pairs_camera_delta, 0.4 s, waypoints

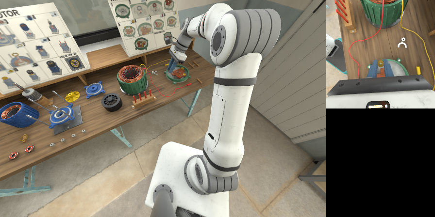R 43 -241 670, -38 62 69, -37 -78 51, 18. Camera 1316, 0 -54 -84

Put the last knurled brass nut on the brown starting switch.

position x=+23 y=-15 z=+22 rotation rx=+0.3 ry=+0.2 rz=+0.0 grip=-18
